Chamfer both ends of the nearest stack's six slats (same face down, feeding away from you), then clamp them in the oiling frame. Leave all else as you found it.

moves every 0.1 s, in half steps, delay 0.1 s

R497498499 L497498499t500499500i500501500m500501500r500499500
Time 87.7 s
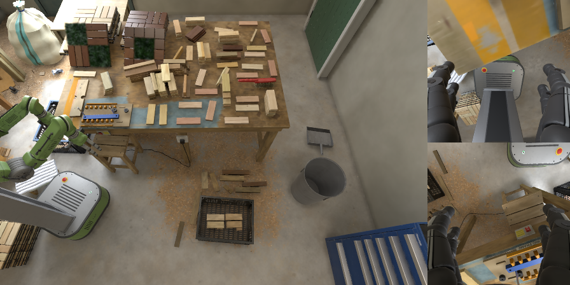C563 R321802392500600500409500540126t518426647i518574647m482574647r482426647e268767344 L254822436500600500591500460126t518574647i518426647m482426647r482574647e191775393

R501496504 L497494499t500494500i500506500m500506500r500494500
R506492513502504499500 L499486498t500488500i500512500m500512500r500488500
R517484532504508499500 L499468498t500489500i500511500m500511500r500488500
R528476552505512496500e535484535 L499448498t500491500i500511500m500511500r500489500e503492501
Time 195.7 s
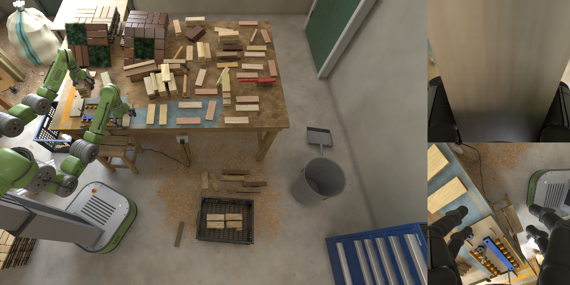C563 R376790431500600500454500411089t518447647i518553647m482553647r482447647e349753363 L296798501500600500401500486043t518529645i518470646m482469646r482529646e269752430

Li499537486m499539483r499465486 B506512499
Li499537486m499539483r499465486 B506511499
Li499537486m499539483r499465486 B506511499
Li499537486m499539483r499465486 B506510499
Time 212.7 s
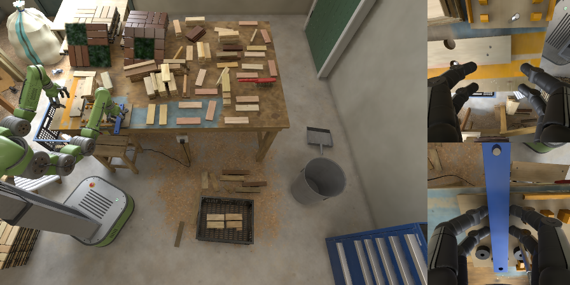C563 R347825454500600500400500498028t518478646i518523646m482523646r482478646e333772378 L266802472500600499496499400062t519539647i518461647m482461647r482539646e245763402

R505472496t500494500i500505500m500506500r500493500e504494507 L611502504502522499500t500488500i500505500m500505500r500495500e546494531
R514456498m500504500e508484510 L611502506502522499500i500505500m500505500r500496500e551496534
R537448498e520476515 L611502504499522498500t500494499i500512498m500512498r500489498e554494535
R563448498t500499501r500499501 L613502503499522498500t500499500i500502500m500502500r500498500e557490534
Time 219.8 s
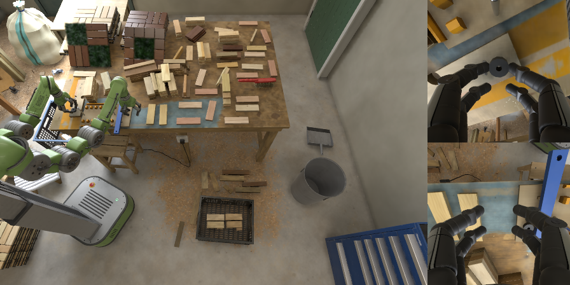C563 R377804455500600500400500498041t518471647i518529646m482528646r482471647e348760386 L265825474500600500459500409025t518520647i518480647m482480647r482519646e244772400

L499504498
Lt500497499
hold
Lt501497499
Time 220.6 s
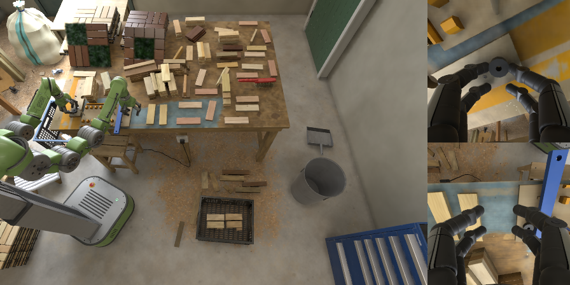C563 R377804455500600500400500498041t518471647i518529646m482528646r482471647e348760386 L265827474500600500459500409025t518520647i518479647m482480647r482519646e244773400

hold
hold
R489500493t500505500i500496501m500496501r500506500 Lt500503499i500499499m500494500r500506500
R479504488502500499500 Lt500508499i500494499m500491500r500510500
R460510480504500501500t500505500i500495500m500496500r500506500 Lt500509499i500492499
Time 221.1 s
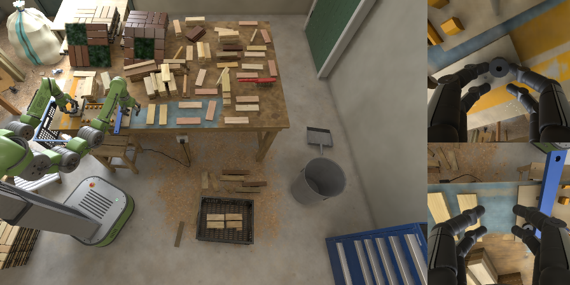C563 R376804454500600500400500498037t518474647i518528647m482527647r482474647e348760385 L265827474500600500459500409027t519522646i518479646m482478647r482522646e244773400

R442516471506500500500t500505500i500494500m500494500r500505500 Lt500507500m500495500r500505500
R422520462508500499500t500503499i500494499m500495499r500505499 L499496498t500503501i500496501
R412522457511500501500t500510497i500485495m500485495r500515495 L499492498t500500501i500498501
R407524455511500501500t500502499i500498499m500498499r500502499 L499476498
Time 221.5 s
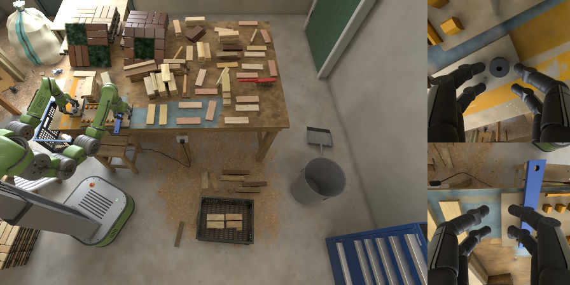C563 R363808448500600506400501498025t518479646i518521646m482521646r482480646e341768377 L265827474500600500459500409042t519530646i518472646m482472647r482529646e244773400

R407526455511500501500t500506499i500492498m500492498r500508498 L499460498
R408526457511498501500t500496502i500505503m500505503r500493503 L499444498
R408526457511498503500i500504502m500504502r500494502 L500434500
R406526457511500503500 L506430504500504500500
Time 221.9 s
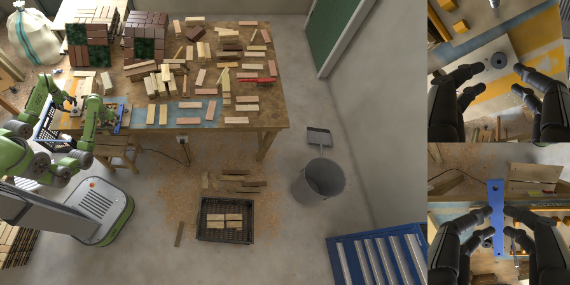C563 R344813439500599514400501497017t518483646i518516646m482516646r482485646e331779362 L265818474500600500459500409042t519529647i518471647m482471647r482529646e244770400

R405526455509500501500 L510434511500512500500t500503500i500497500m500497500r500503500
R408528457509500501500r500499500 L524448528498528501500t500508500i500492500m500491500r500508500
R415530459509500501500 L537464549498544501500t500510500i500490500m500490500r500510500
R427540465509500503500 L552478567500560500500t500507500
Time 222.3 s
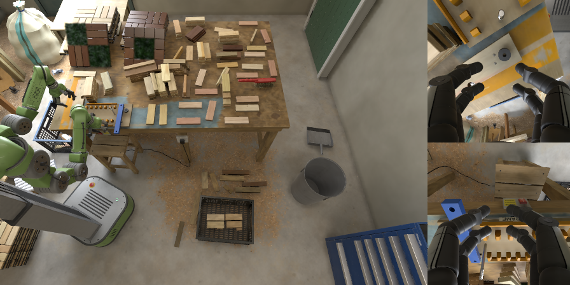C563 R325819431500598521400501497023t518480647i518519647m482519646r482480647e325786348 L268806478500600500447500415051t519534647i518467647m482467647r482533647e246763405

R443550474507500502500 L561488577502568499500i500496500
R465566482 L564492580502574499500
R482576489503500501500 L564492580502574499500
R494574494 L557492572502566499500
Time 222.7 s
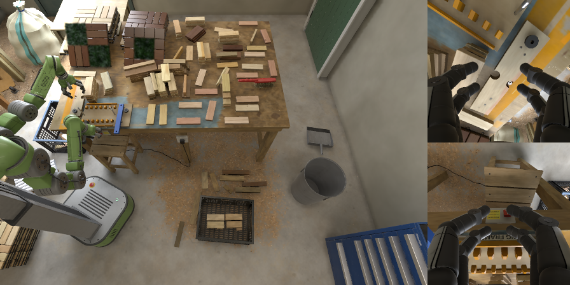C563 R314830426500597525400501498023t518480647i518519647m482519647r482480647e323790337 L280804494500600499413499450062t519539647i518461647m482461647r482539646e253755421

R499564496 L550492562502556499500e534450558
R501546497 L533494542504540499500
R501528497 L521494525503526497500
R499510498 L509498510501512497500
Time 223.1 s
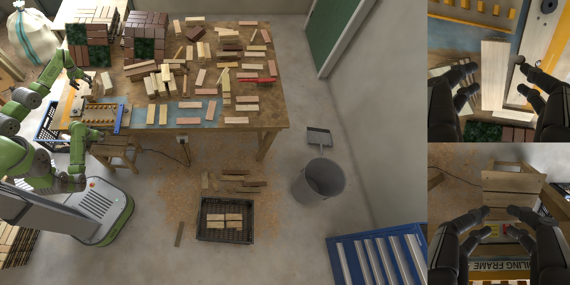C563 R314842426499597526400500498023t518480647i518519647m482519647r482480647e323792334 L289803506499600499401499483062t519539647i518461647m482461647r482539646e260745434

R499504498
hold
hold
hold
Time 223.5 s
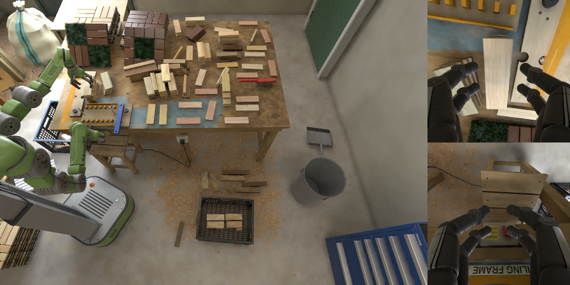C563 R314844426499597526400500498023t518480647i518519647m482519647r482480647e323792334 L290802507500600500401500487062t519539647i518461647m482461647r482539646e261744435

hold
R501498497
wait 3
R501502504 L499504503
R501508510 L501510508
R501514521 L499520515
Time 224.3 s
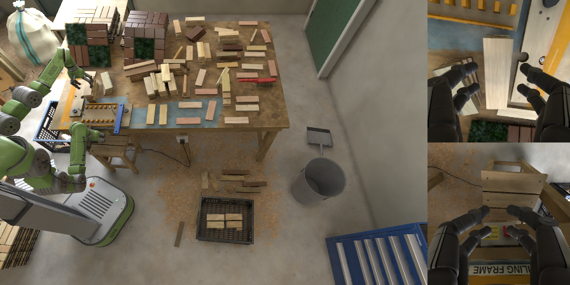C563 R314844426499597526400500498023t518480647i518519647m482519647r482480647e323792334 L290803507500600500401500487062t519539647i518461647m482461647r482539646e261745435

R501518529 L500526519
R500514534500498500500 L499532515
R500506532 L499530509
R499498523 L498522501
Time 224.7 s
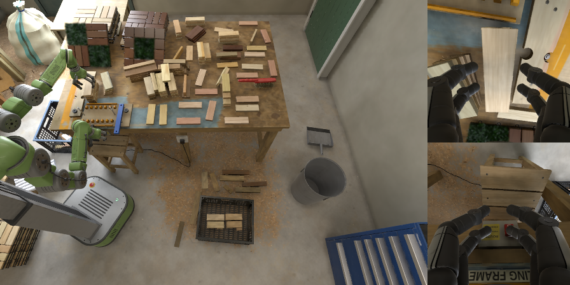C563 R314847432499597525400500497023t518480647i518519647m482519647r482480647e323792339 L290808511500600499401500487062t519539647i518461647m482461647r482539646e261745439

R500494513 L499508498t500497500i500503500m500503500r500497500
R501496491 L501502497t500492500i500508500m500508500r500492500
R499492473m500501501 Lt500488500i500512500m500512500r500488500
R494486456 Lt500497499i500505499m500505499r500496499
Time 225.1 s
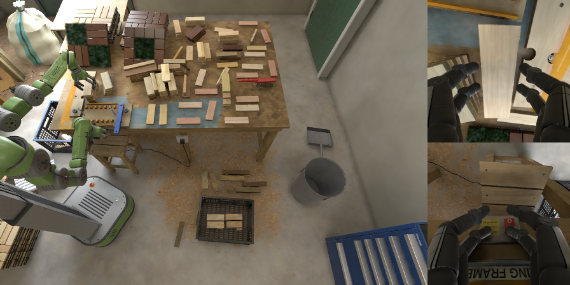C563 R314846435499597526400500497023t518480647i518519647m482519646r482480647e323791342 L289811511500600500401500486056t519536647i518464647m482464647r482536646e261746439

R489472453 L499496496t500489497i500517496m500517496r500483496
R483460461 L499494496t500478493i500531489m500531489r500470490
R480456471 L497488497t500471489i500539483m500540483r500460483
R481464481 L487476494503490501500r500461484
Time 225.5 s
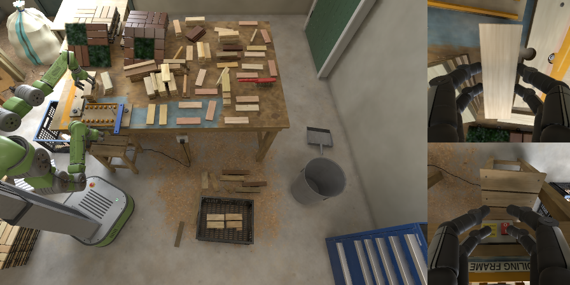C563 R312842426499597526400500497023t518480647i518519647m482520647r482480647e323792334 L289811511500600500401500487045t519530646i518470646m482470646r482530646e261746439

R487476487 L472464486501478502500
L448468475500458500500t500473490
L426478467500440500500
L407492461500426500500
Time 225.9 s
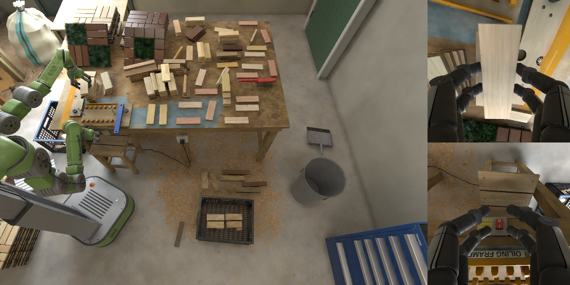C563 R310836424499597526400500497023t518480647i518519647m482520647r482480647e323791333 L282806508500600500406500466044t519529646i518470646m482470646r482529646e256749433

L400496459498420501500
L398500458498416501500
L398498460498416501500
L398500458498416501500e456522462
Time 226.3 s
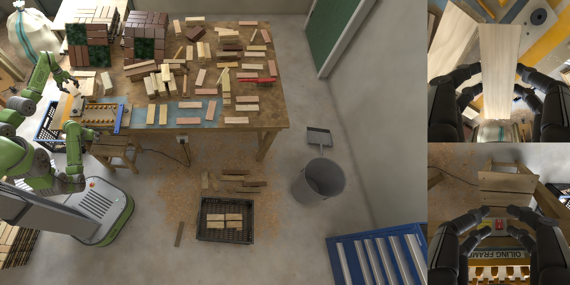C563 R310836424499597526400500497023t518480647i518519647m482520647r482480647e323791333 L262805500500600501439501421044t519529646i518470646m482470646r482529646e246757424

L400500457498416501500e460520463
L409508460499424503500e465520465
L422520467499436503500e471522470
L446536478498454501500
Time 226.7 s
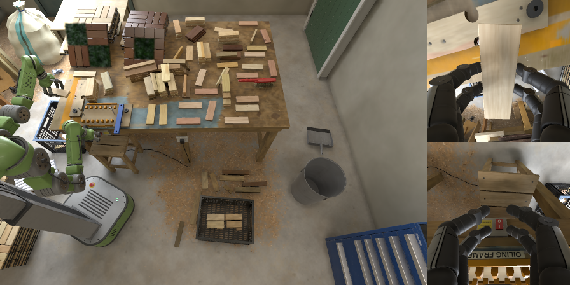C563 R310836424499597525400500497023t518480647i518519647m482520647r482480647e323791333 L244805493500600500485500401044t519529646i518470646m482470646r482529646e239760418

L468552485500472500500
L485568492501488502500
L496574495
L506572498
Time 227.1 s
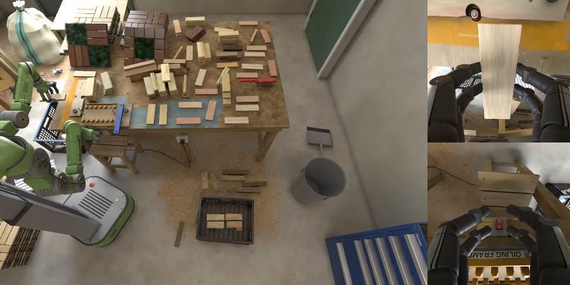C563 R310836424499597526400500497023t518480647i518519647m482520647r482480647e323791333 L236818490500600500508500400044t519529646i518470646m482470646r482529646e237769414

L510566499
L514550498
L516532499
L516514499
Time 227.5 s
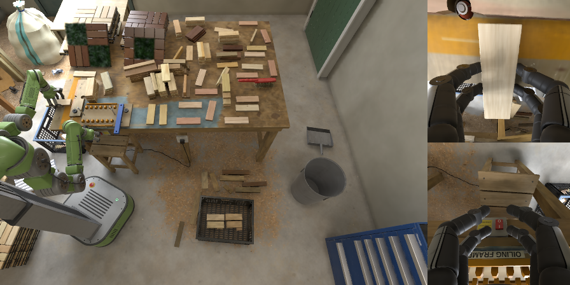C563 R310836424499597526400500497023t518480647i518519647m482520647r482480647e323791333 L237830490500600499508499400044t519529646i518470646m482470646r482529646e237772413

L514502498
hold
hold
hold
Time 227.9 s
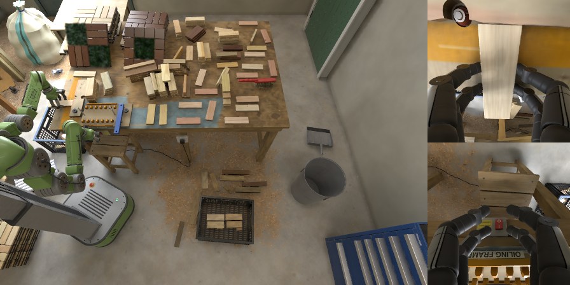C563 R309836424499597526400500497023t518480647i518519647m482520647r482480647e323791333 L239832490499600500508500400043t518529646i518470646m482470646r482529646e238773413

hold
R501498497
hold
R501496497 L506498498
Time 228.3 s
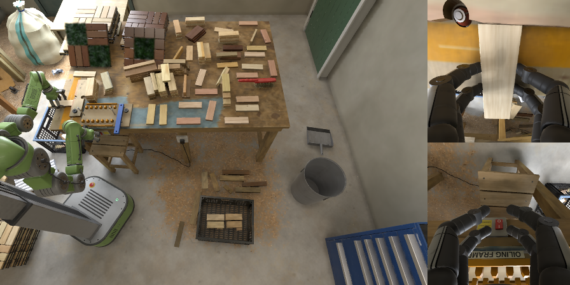C563 R309836424499597526400500497023t518480647i518519647m482520647r482480647e323791333 L239832490499600500508500400043t518529646i518470646m482470646r482529646e238773413

R501490497
R501478497 L505498503
R502458499 L502498512
R502442499 L501498521
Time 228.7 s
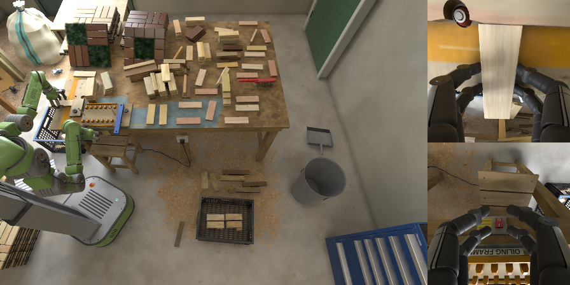C563 R310833423499597526400500497023t518480647i518519647m482520647r482480647e323791334 L239832491499600500508500400043t518530646i518470646m482470646r482529646e238773414

R502434499 L501498529
R499436498 L502498531
R499452498 L502498531
R499470498 L500498534
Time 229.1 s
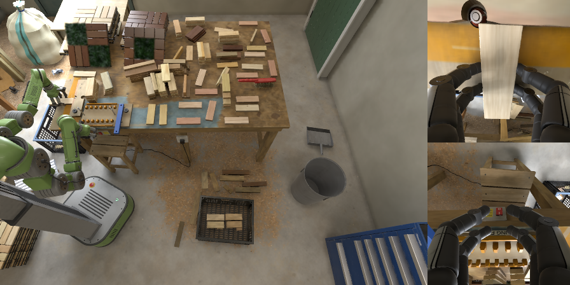C563 R310822424499597526400500497023t518480647i518519647m482520647r482480647e323789337 L239832496499600500507500400043t518530646i518471646m482470646r482530646e238771419

R502486499 L501498535
L501498535
L500498534
L500498534
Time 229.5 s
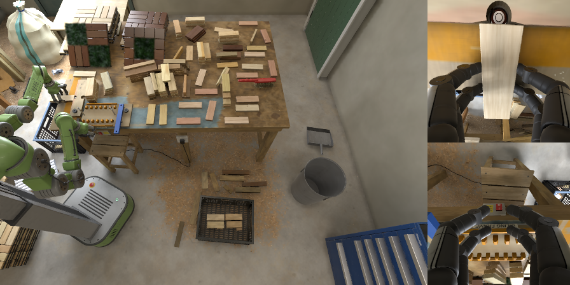C563 R310818424499597526400500497023t518480647i518519647m482520647r482480647e322788338 L238832503500600499507500400043t518530646i518471645m482470646r482530646e238767427

L499496534
L494494527
L482482514
L470472497500502500500
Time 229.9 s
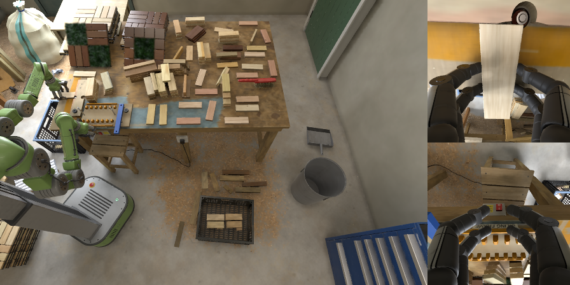C563 R310818424499597526400500497023t518480647i518519647m482520647r482480647e322788338 L238832509500600500507500400043t518530646i518471645m482470646r482530646e237764432

L467464483502516499500
L473468475500538500500
L486478475500568500500
Re501502502 L495490478500594500500e499490484
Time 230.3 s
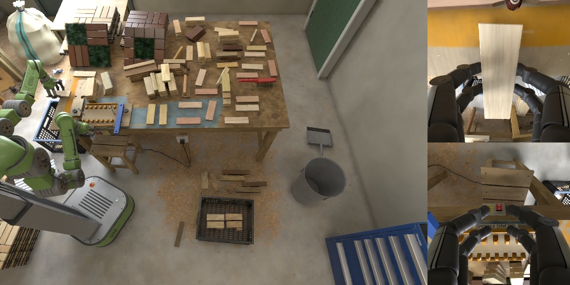C563 R310818424499597526400500497023t518480647i518519647m482520647r482480647e322788338 L232826507500600500495500400043t519530646i518471645m482470646r482530646e235764430

L501498479500608500500
Re501494496 L503498476500612500500
L503498476500614500500
L501496477501614502500
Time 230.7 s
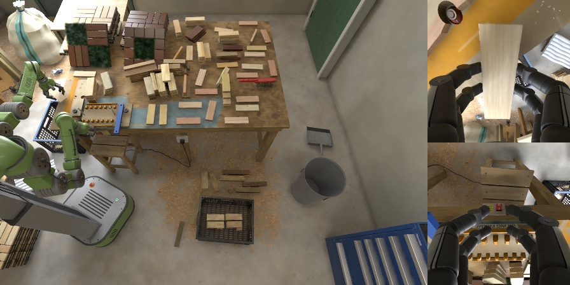C563 R310818424499597526400500497023t518480647i518519647m482520647r482480647e322788338 L231825503500600500430500428043t519530646i518471645m482470646r482530646e235763425

L501496477501614502500
L503498476498614501500
L503498476498614501500
Re501502502 L503498476500614500500e502486480
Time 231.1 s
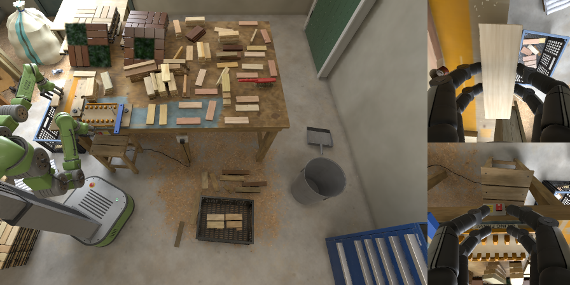C563 R310818424499597526400500497023t518480647i518519647m482520647r482480647e322788338 L232825498500600500400500501043t519530646i518471645m482470646r482530646e235762421

L501496477500614500500
L501496477500614500500
L503498478500612500500
L505504477500604500500
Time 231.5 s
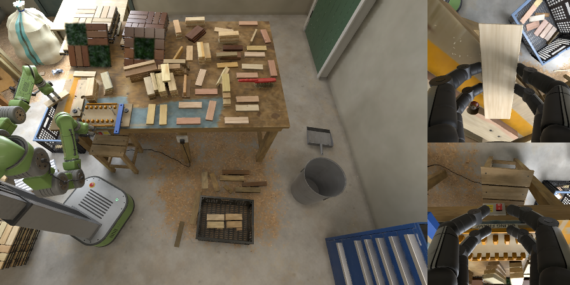C563 R310818424499597526400500497023t518480647i518519647m482520647r482480647e322788338 L232825494500600500433500574043t519530646i518471645m482470646r482530646e235760417

L506516479500584500500
L509528482500558500500
L513530489500530500500
L516526492
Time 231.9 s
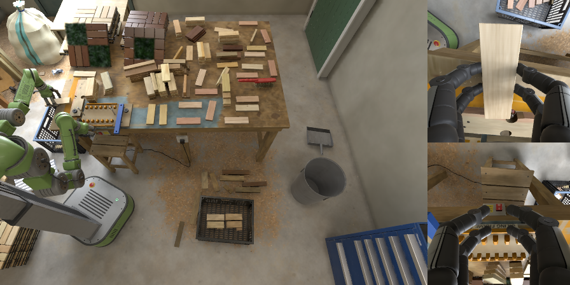C563 R310818424499597526400500497023t518480647i518519647m482520647r482480647e322788338 L233828490500600500486500599043t519530646i518471645m482470646r482530646e235760413

L518512496
L514502498
L509498497
L506498498
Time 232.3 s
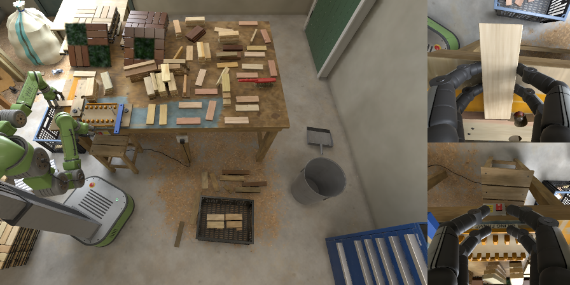C563 R310818424499597526400500497023t518480647i518519647m482520647r482480647e322788338 L236832490500600500491500600043t519530646i518471645m482470646r482530646e237762413

L504498499500500500500i500537485r500462483
hold
hold
hold
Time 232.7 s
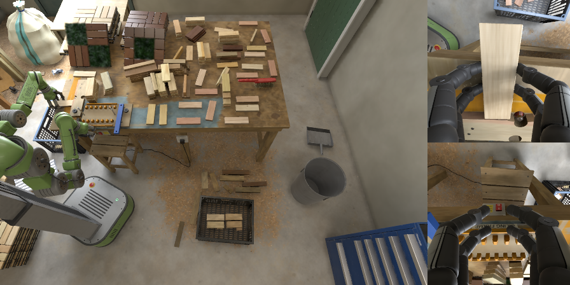C563 R310818424499597526400500497023t518480647i518519647m482520647r482480647e322788338 L236832490500600500492500600044t519530646i518471646m482470646r482530646e237762413

R501500497
hold
R503500497
hold
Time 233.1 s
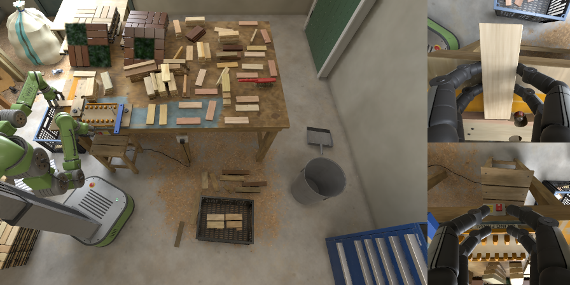C563 R310818424499597526400500497023t518480647i518519647m482520647r482480647e322788338 L236832490500600500492500600044t519530646i518471646m482470646r482530646e237762413

hold
hold
R499492498 L504498499
R499482498 L503498503
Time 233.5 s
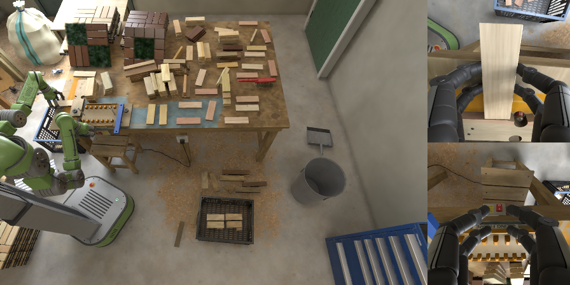C563 R310818424499597526400500497023t518480647i518519647m482520647r482480647e322788338 L236832490500600500492500600044t519530646i518471646m482470646r482530646e237762413

R501468497 L502498512
R502460499 L502498520
R502460499 L501498529
R500466500 L502498531
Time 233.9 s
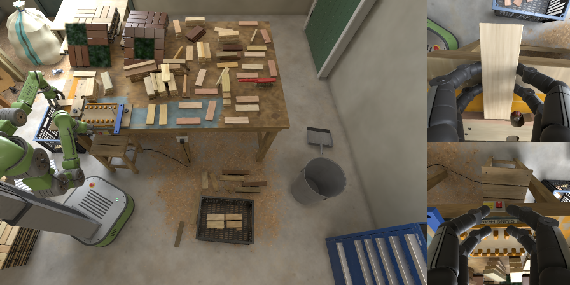C563 R310811424499597526400500497023t518480647i518519647m482520647r482480647e322786341 L236832493500600500492500600044t519530646i518470646m482470646r482529646e237761417

R498476507499492498500 L500498534
R495484516500482494500t500498500i500503500m500502500r500498500 L502498533
R487486536499462485500 L501498535
R478482554499442479500i500502500 L501498535
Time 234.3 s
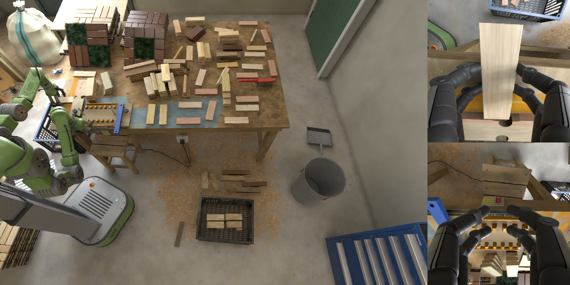C563 R309807425499597525400502491024t518480647i518520647m482520647r482480647e321785344 L235832498500600499492501600044t518529645i518470646m482470646r482529645e236759423

R471480566502426474500 L501498535
R471478571508420474500e482470548 L500498534e500496519
R469478571513420475500 L500496534
R468478569518422473500 L497492530
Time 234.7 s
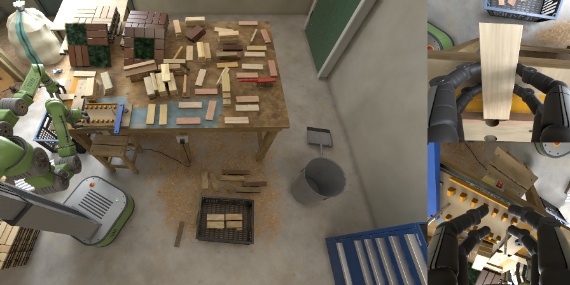C563 R304803438503596527418518446027t518478647i518522647m482522647r482478647e318779355 L235832505500600499493501600044t518529645i518470646m482469646r482528645e236757429

R458484564527428472500 L487478519
R447490555537438471500 L480460502502498499500
R434498543551452470500 L479438480500500500500
R421502536562464471500 L482420466497502499500
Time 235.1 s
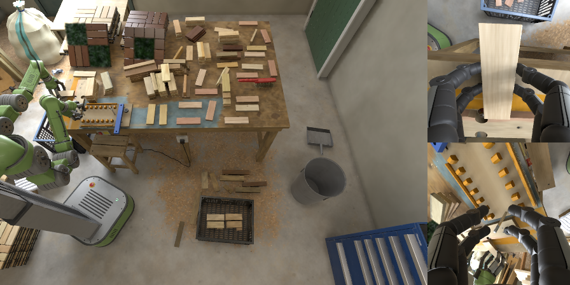C563 R295800453504589545459542419028t518478647i518522647m482522647r482478647e314778359 L233829510500600499492501600044t518529645i518470646m482470646r482529645e235755433

R413508531572470474500 L487414454493504498500
R409510532575474478500 L491420448489504499500
R409514532571478485500 L495430451487506500500
R410512534564480490500 L497438459487506500500
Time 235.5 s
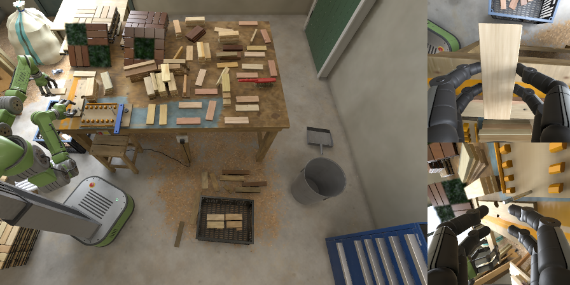C563 R276801463505554584491584447028t518478647i518522647m482522647r482478647e313787346 L230811500501600496495504600044t518529645i518470646m482470646r482529645e234749425

R412512533553484493500 L498456469
R412510533542488494500 L499472477494502500500
R416506534533492498500 L499486485
R421506534527496499500
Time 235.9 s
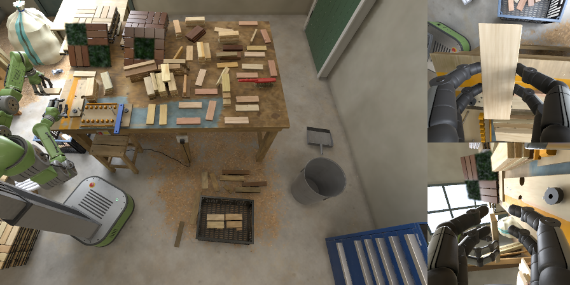C563 R258802471499523597500597477028t518478647i518522647m482522647r482478647e306787351 L229803494501600490497510600044t518529645i518470646m482470646r482529645e234746423

R439504533519498500500
R457502529511498501500
R477498520504498501500
R490498509 L501496497
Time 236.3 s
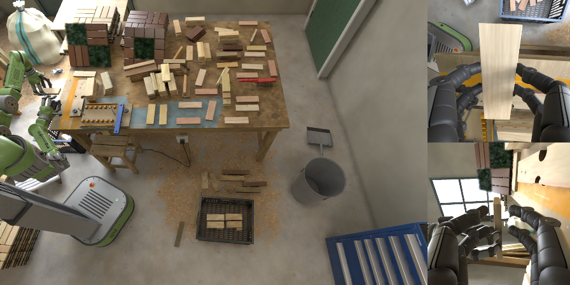C563 R246803478498511599501599489028t518478647i518522647m482522647r482478647e297782359 L229803494501599490497510599044t518529645i518470646m482470646r482529645e234745423

R499498503
hold
hold
hold
